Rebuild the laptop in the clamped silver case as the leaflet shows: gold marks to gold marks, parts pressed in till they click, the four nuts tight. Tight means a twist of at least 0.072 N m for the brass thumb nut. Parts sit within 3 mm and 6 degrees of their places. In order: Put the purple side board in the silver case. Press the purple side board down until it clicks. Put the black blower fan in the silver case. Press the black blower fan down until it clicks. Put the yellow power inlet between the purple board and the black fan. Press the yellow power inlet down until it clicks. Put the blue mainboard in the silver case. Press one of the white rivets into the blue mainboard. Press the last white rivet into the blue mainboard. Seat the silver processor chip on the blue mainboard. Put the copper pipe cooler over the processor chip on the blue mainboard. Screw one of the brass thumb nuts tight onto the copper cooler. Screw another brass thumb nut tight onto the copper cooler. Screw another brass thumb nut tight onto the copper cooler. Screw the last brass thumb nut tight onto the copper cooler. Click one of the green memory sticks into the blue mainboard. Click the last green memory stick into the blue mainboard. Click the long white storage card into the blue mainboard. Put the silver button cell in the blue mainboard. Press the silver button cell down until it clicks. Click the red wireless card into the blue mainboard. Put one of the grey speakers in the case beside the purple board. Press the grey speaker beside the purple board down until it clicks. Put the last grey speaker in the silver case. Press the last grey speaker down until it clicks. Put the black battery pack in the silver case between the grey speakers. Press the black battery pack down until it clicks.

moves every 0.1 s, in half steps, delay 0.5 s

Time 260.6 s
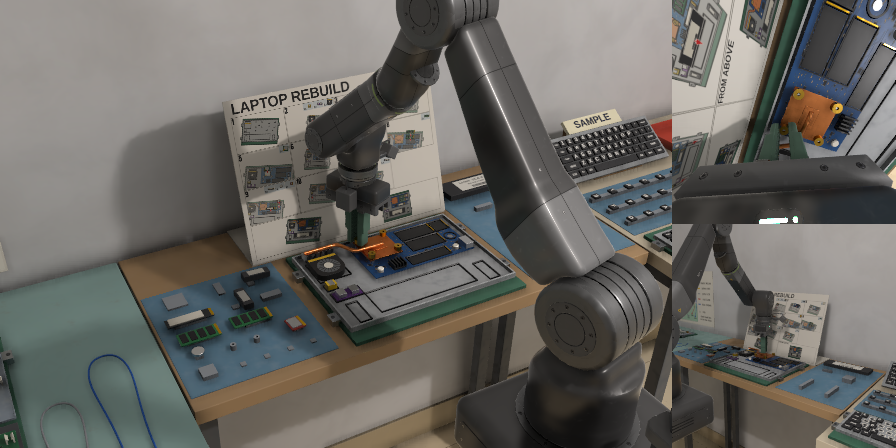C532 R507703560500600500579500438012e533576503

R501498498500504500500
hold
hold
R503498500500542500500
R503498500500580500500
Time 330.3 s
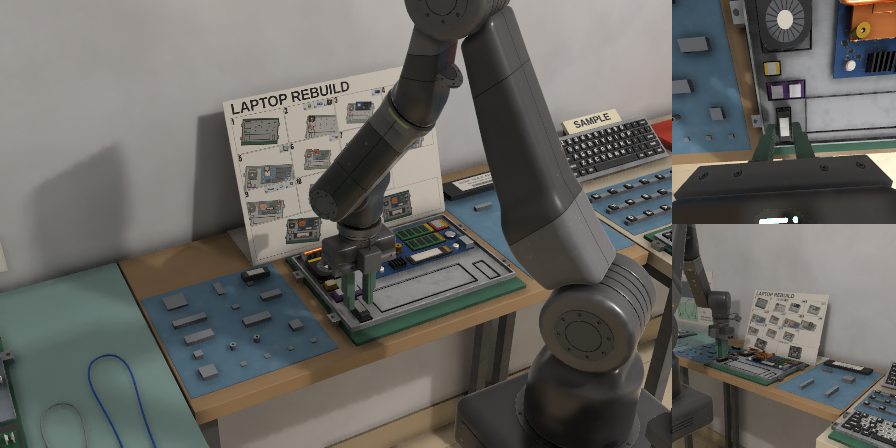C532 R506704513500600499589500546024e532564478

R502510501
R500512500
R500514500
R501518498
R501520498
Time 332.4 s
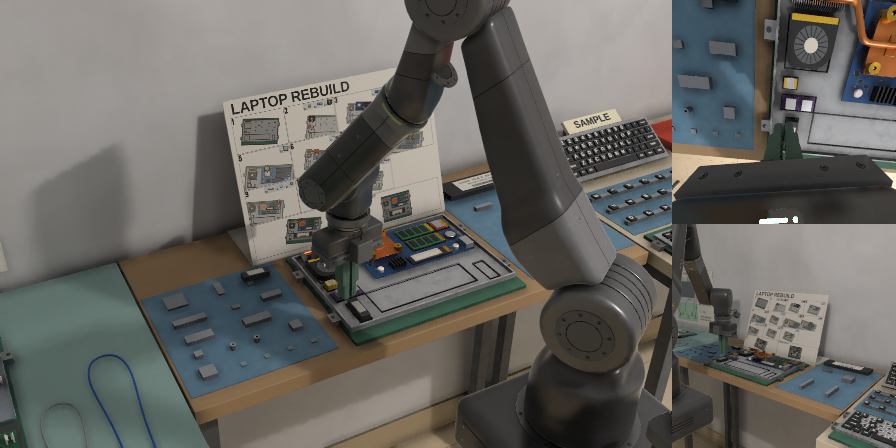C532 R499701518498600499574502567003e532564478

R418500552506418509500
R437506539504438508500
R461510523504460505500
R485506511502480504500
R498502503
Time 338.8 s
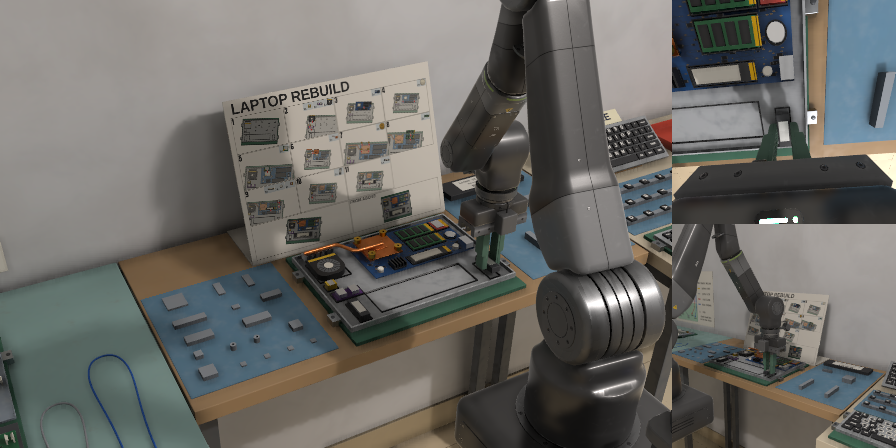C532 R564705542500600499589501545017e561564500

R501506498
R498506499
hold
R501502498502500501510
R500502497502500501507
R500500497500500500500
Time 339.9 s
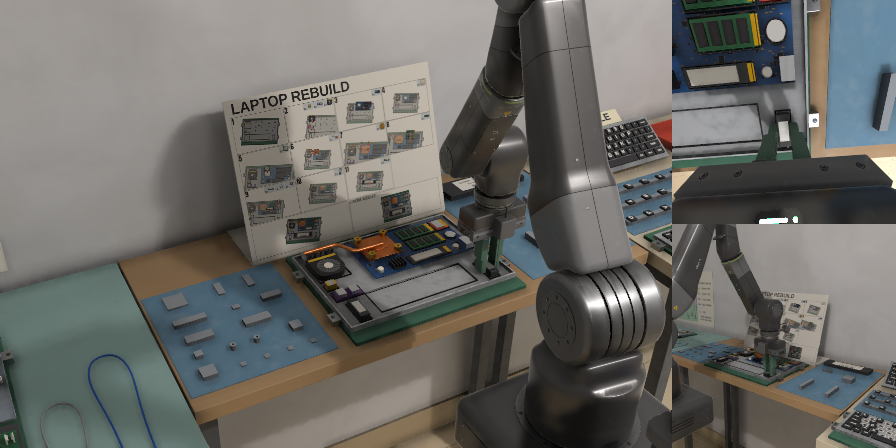C532 R564707542500600500589500545023e560565502

R500486500
R500490500
hold
R498498499
R498498499500502500483
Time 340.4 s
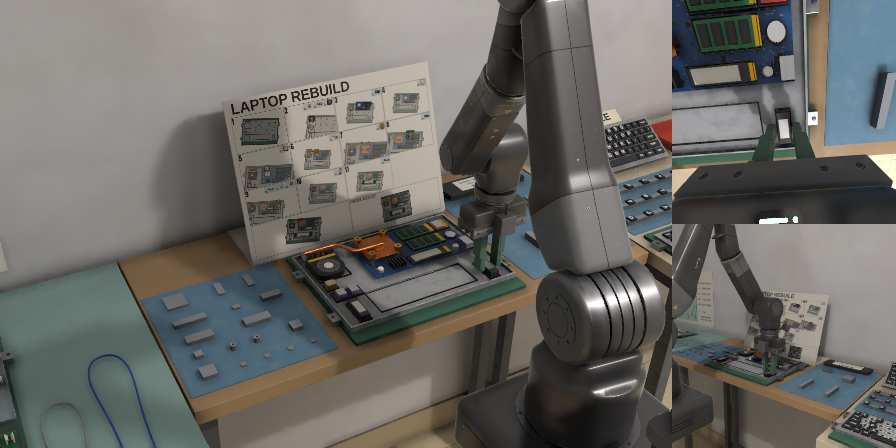C532 R564706542500600500589500545024e561564500

hold
R500500500500500500500
hold
R501498498
R501498498
hold
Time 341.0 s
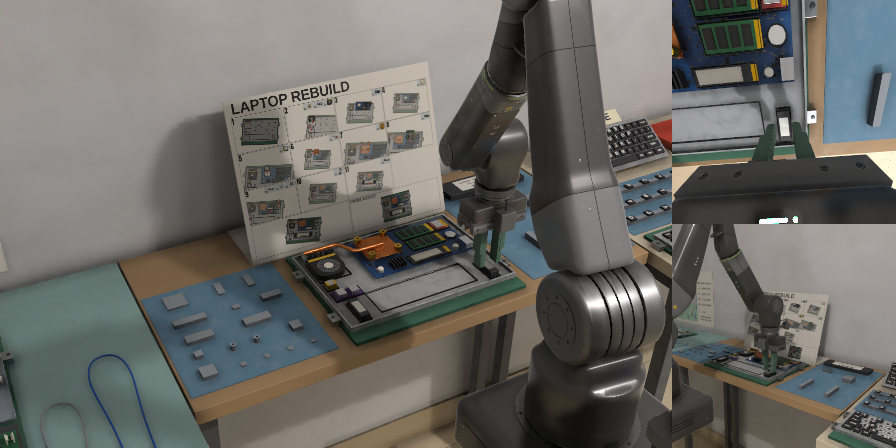C532 R564704543500600500590500545024e561563499

R501504498
R500508497
R500512497
R501512498
R501516498
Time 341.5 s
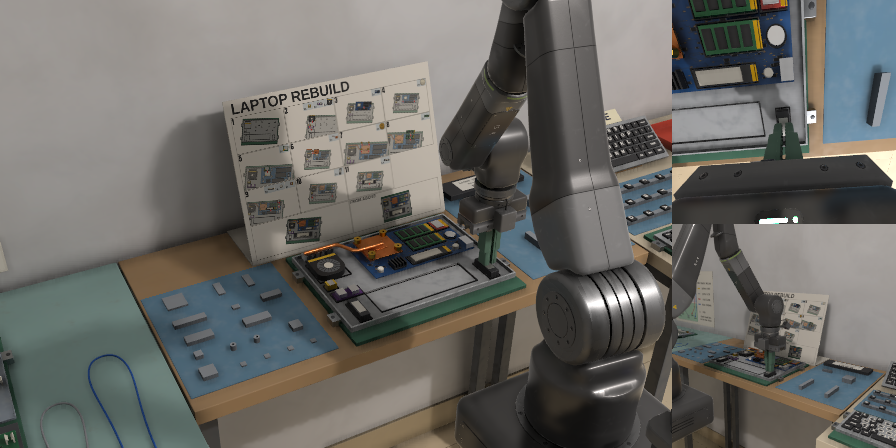C532 R564704543500600500590500545003e561563499

R501520498
hold
hold
R500510500
R500502500
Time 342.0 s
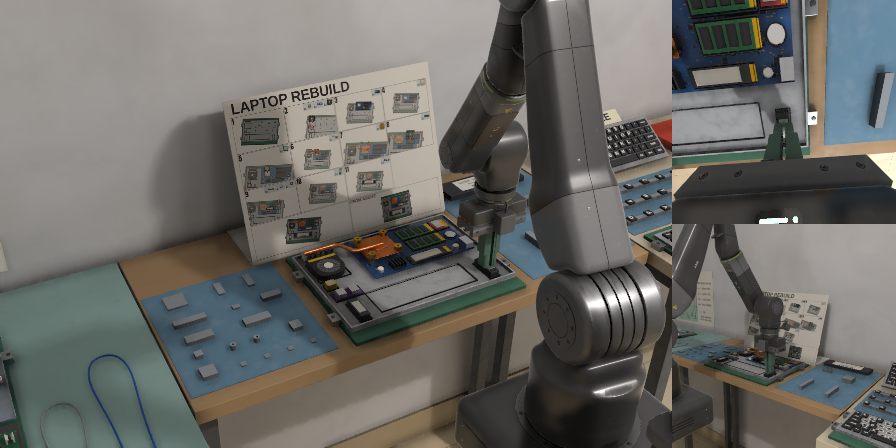C532 R564705543500600500590500545003e561564500

R501500498
hold
hold
R500484503500498500500
R502470514500492500500
R507474545500474500500
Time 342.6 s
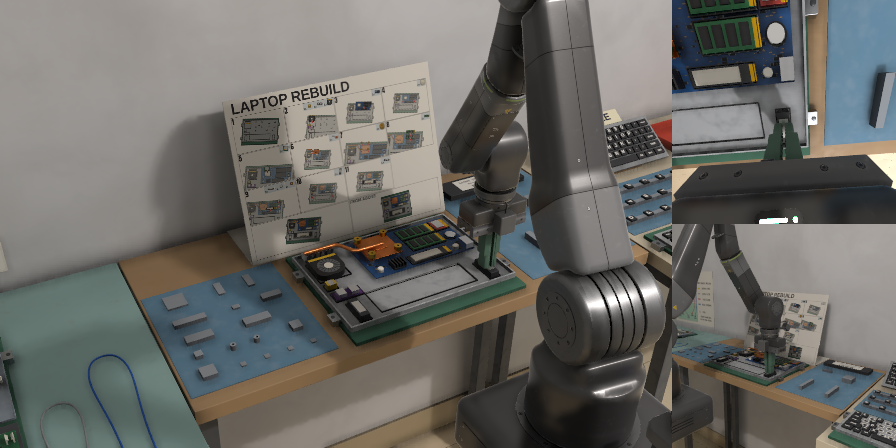C532 R564705543500600500590500545003e561564500

R510488574500456500540
R514498594500446500540
R513500598500444500540
R513500598500444500540
R513500598501444498534
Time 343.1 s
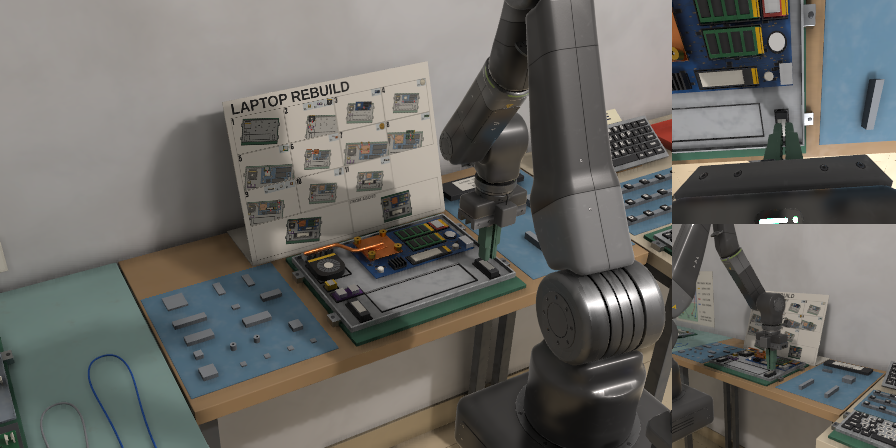C532 R564702544500600500588500547003e562563498

R513498598501444498500
R513498598500444500500
R514500597502442501500
R516500598502442501500
R513498598500444500500
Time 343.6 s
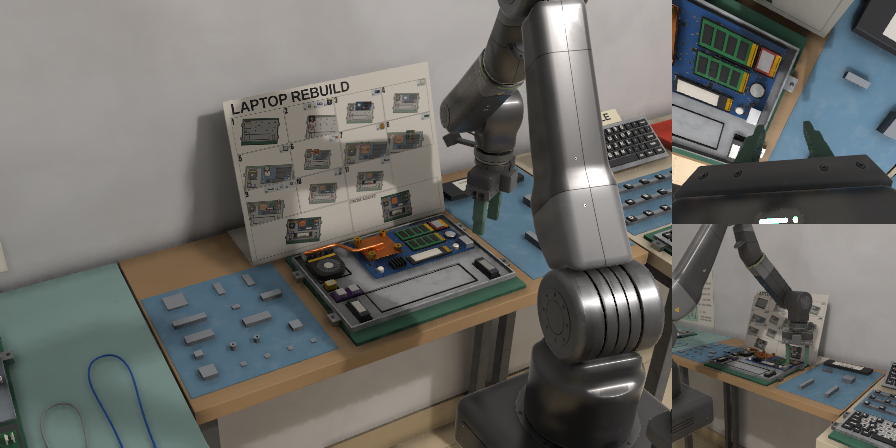C532 R567701571500600499552501585064e564570510

R513498598501444498500
R512500595503444500500
R512500590502448501500
R509506566502462501500
R506510539502476501500
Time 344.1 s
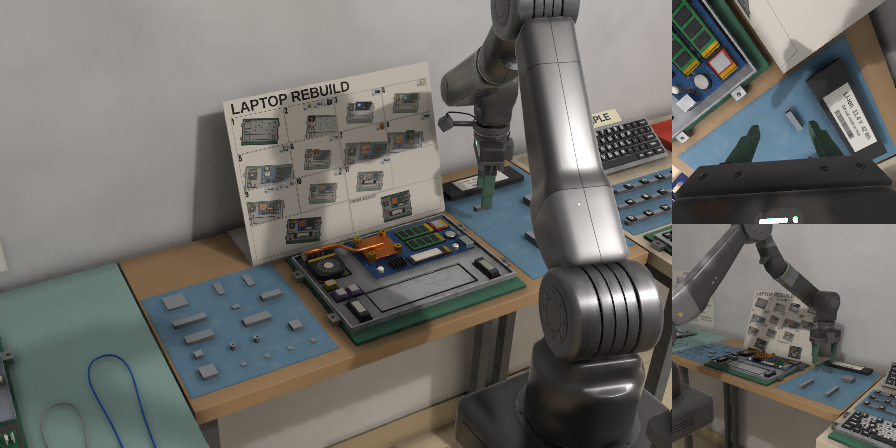C532 R571701596500600499506501600069e566583525

R501506516
R499502504
R498500499501500498500
hold
hold
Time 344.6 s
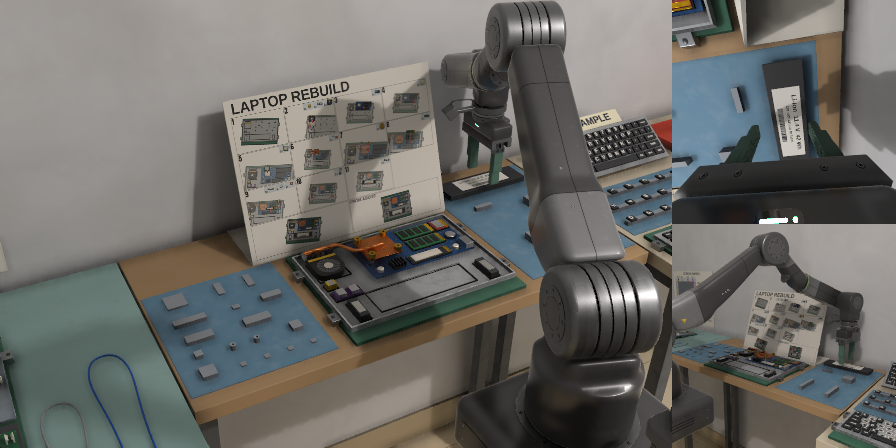C532 R574702621500600499458501591069e568599539

hold
R498508496
R497520498502500501500
R497524498
R498520499
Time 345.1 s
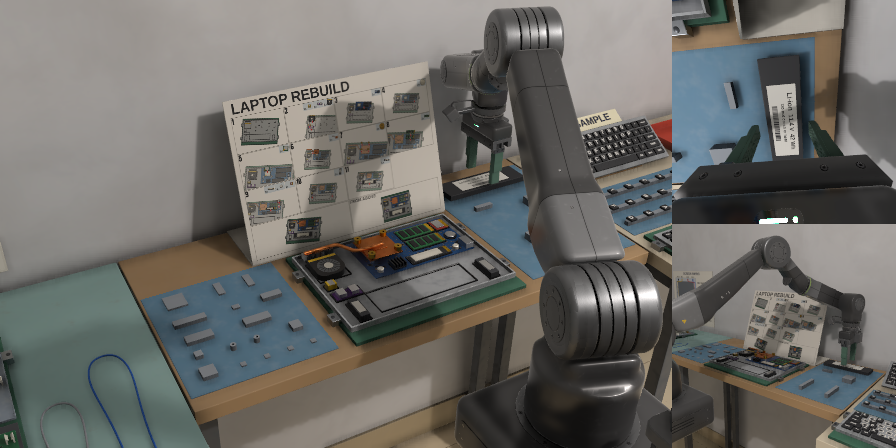C532 R574703623501600499455501589069e568602540

R498510499
hold
R500498497
R500498497500500500460
R500498497500500500460
R501498498500500500460
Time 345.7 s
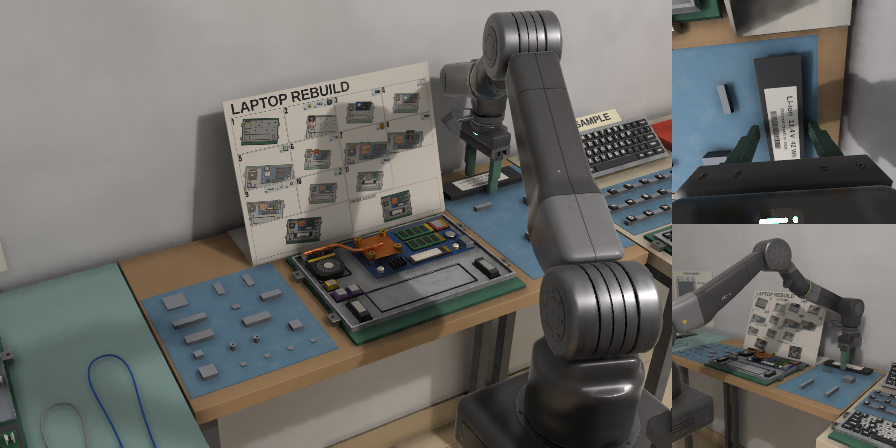C532 R574708623500600500455500589069e567604542

hold
R500498497500500500460
R500498497500500500490
R500498497500500500490
R500498497500500500490
hold
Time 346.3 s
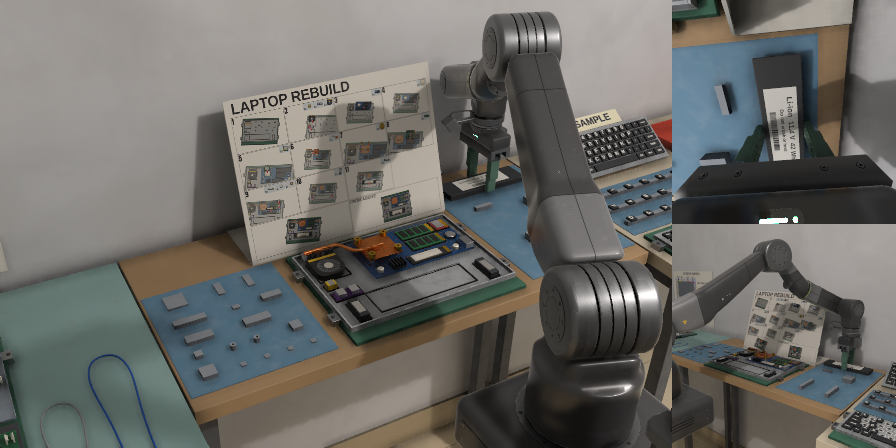C532 R574708623500600500455500589054e567604542

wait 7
R498480499
R498462499
R498446499
R501438496
R503436490
R508440476
R514460443
R513478413
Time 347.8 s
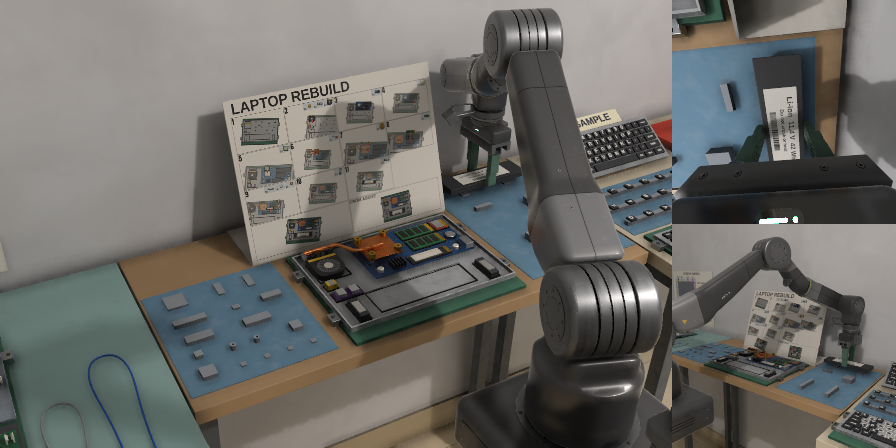C532 R574703623500600500455500589054e568603541

R488490400
R461496400
R447498402
R445496401
R445496401
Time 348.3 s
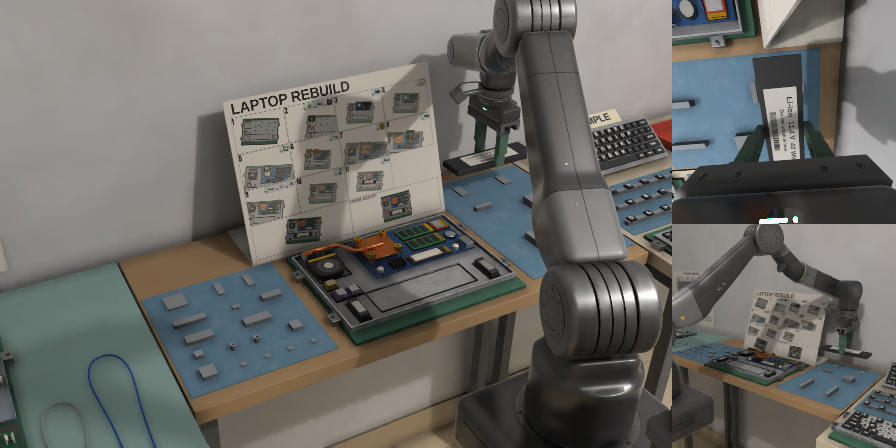C532 R576691617500600500455500589054e569591533

R447496402
R447496402
R447496402
R447498402498500499500
R447498402
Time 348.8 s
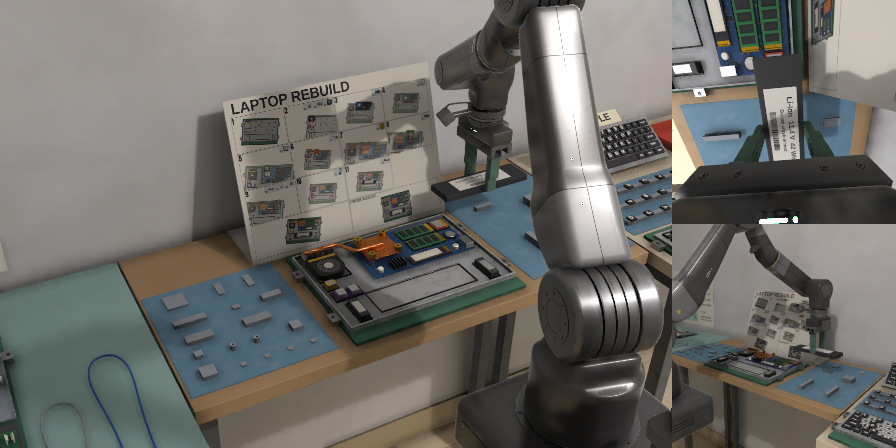C532 R565690588500600500455500589054e565575517

R447498402
R450496402
R450496402
R449500406
R457516422
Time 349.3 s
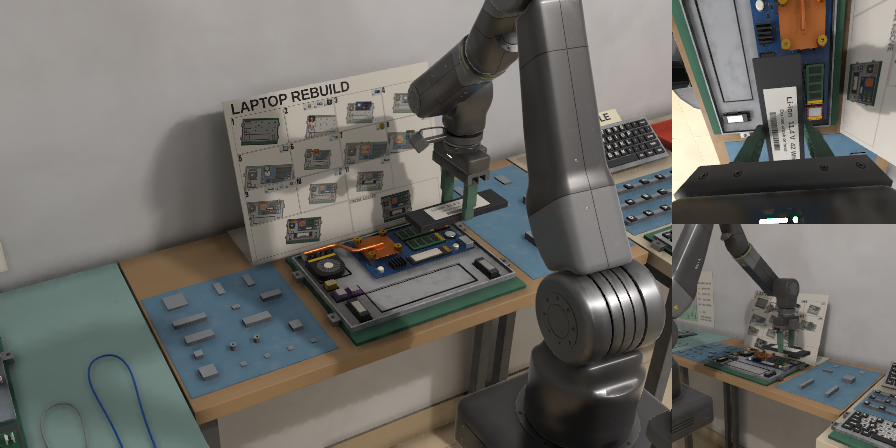C532 R551690562501600500455500589054e559565500

R469534441
R485546467
R494546488
R500544497
R501538498
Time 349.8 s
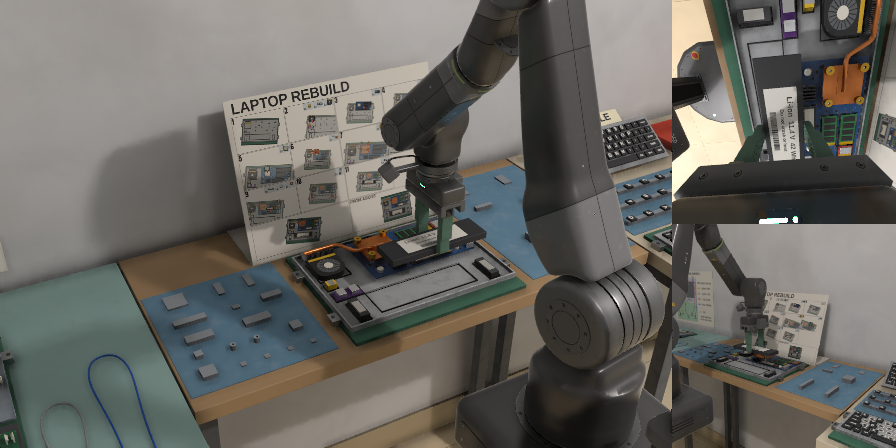C532 R537690536501600500455500589054e554558484

R501522498
hold
hold
hold
hold
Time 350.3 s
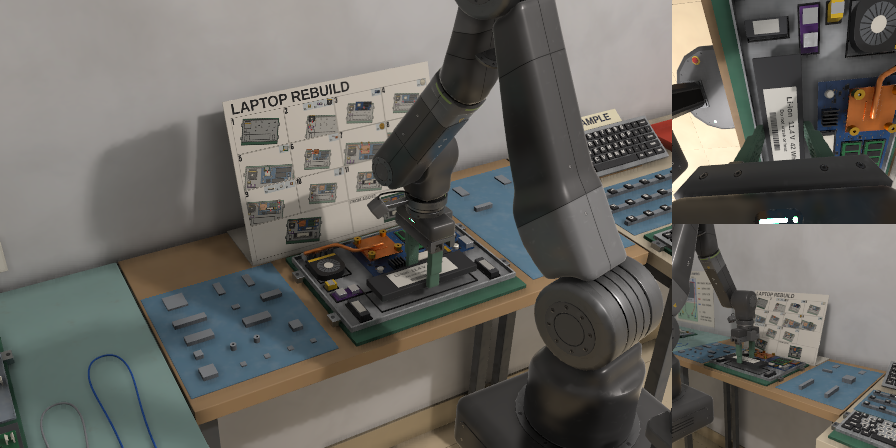C532 R533703530501600499455501589054e547562488

R502498501
R503500502
R502502501
R500504500
R501506498
R501506498
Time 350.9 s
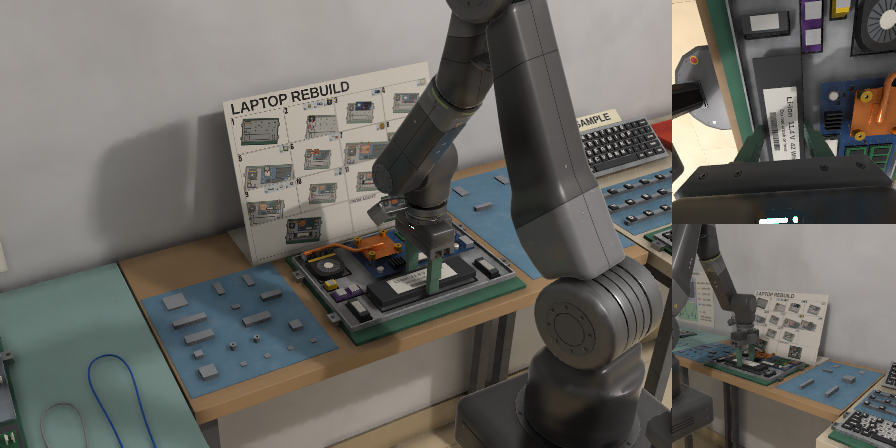C532 R533705530501600499455501589054e545564490

hold
R501502498500500500510
R501502498498500499507
hold
hold
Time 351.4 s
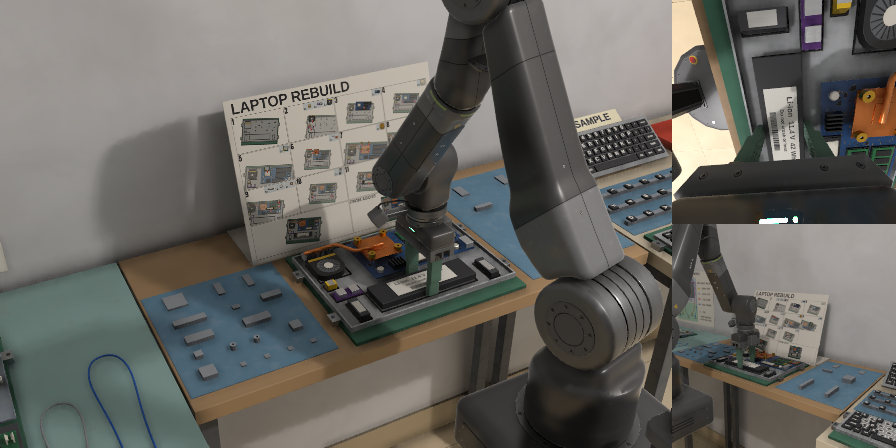C532 R534706530501600499455501589054e544564491

hold
R501500498500500500500
R501498498
R503492500
R503486500
R501484498
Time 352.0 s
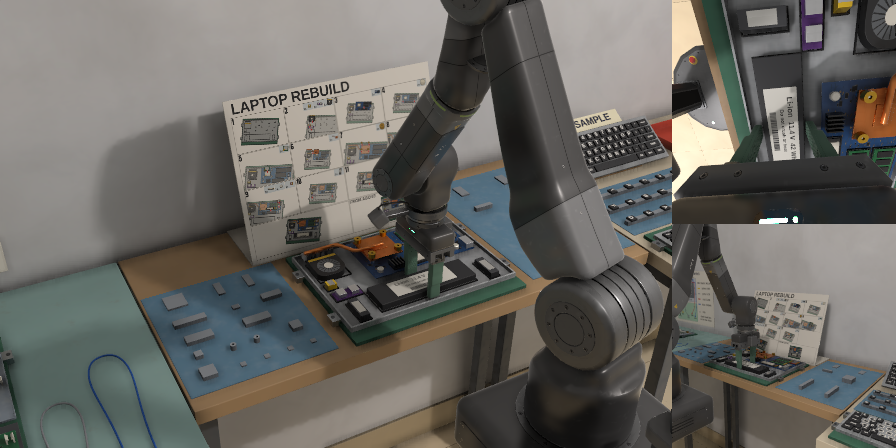C532 R534707530500600499455501589061e544565492

R501484498
R501490498
R501496498502500501500
R500498500
R500498500500500500474
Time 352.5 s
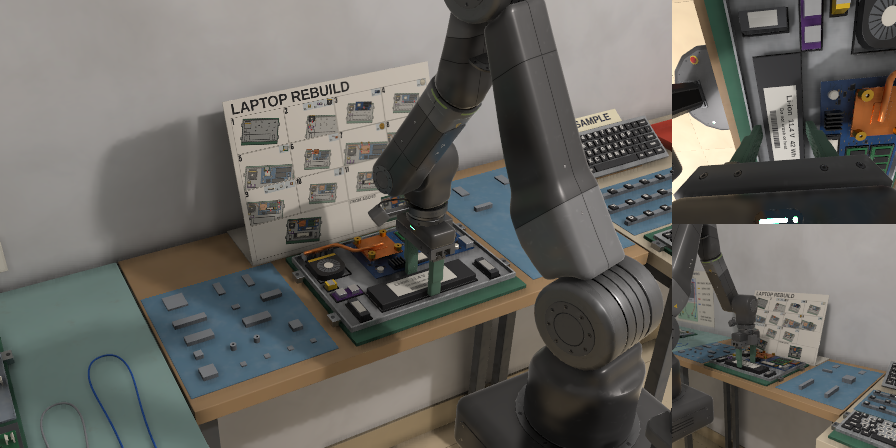C532 R534705530501600499455501589061e545564491

hold
hold
hold
hold
hold
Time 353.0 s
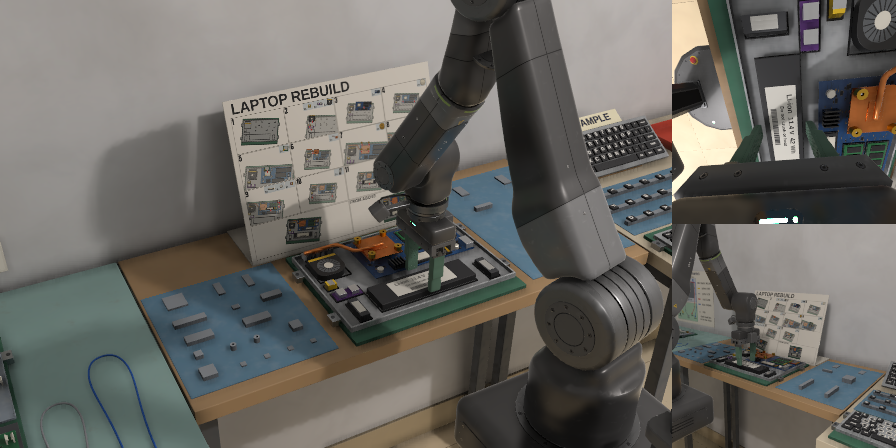C532 R534703530500600500455500589061e546563489

R501502498
R501506498
R501510498
R501512498
R501516498
R501522498
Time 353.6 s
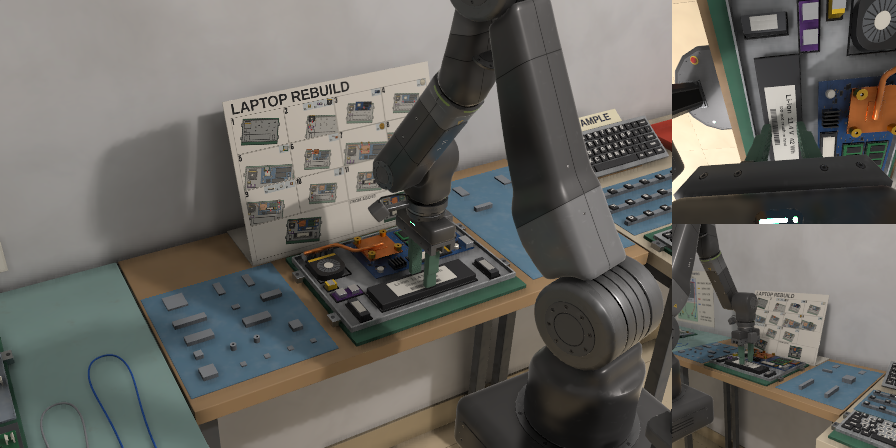C532 R534704531500600500455501589035e546563489

R503524500
hold
R503518500
R501508498
R501502498
